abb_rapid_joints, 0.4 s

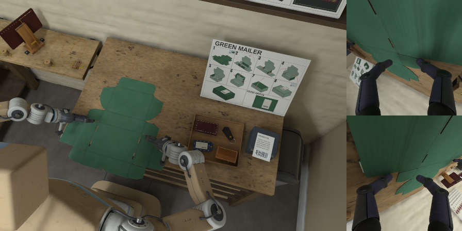R joints 29 43 -45 97 -47 -18 7, 428 -179 892, 38 55 -74, -24 83 50, 53, tips 0 -35 146, 0 35 146. L joints 54 48 -86 100 -26 -15 23, 428 161 893, 39 -55 -74, 23 84 -50, 54, tips 0 36 146, 0 -35 146. Torso joints 604. Base. Camera 69 -373 2073, 38 12 -92, 29 -96 0
T_ROB_R: MoveAbsJ [28.6,43.3,-45.1,97.2,-47.1,-18.1,6.9], vmax, fine, tool0;
T_ROB_R: g_MoveTo 53.4;
T_ROB_R: Set_thumb [0.0,-34.8,145.6];
T_ROB_R: Set_index [0.0,35.1,146.2];
T_ROB_L: MoveAbsJ [53.5,48.2,-86.4,100.4,-25.6,-15.0,22.9], vmax, fine, tool0;
T_ROB_L: g_MoveTo 53.7;
T_ROB_L: Set_thumb [0.0,35.5,146.0];
T_ROB_L: Set_index [0.0,-34.8,146.4];
Set_torso [603.8];
Set_base [0.0,0.0,0.0];

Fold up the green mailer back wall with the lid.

T_ROB_R: MoveAbsJ [28.8,42.1,-44.0,104.0,-50.2,-22.5,16.9], vmax, fine, tool0;
T_ROB_R: g_MoveTo 33.4;
T_ROB_R: Set_thumb [0.0,-26.8,145.4];
T_ROB_R: Set_index [0.0,24.7,145.5];
T_ROB_L: MoveAbsJ [56.3,48.9,-84.3,96.3,-29.4,-7.9,25.8], vmax, fine, tool0;
T_ROB_L: g_MoveTo 55.5;
T_ROB_L: Set_thumb [0.0,37.5,146.3];
T_ROB_L: Set_index [0.0,-35.1,146.5];
Set_base [0.0,-0.1,0.0];
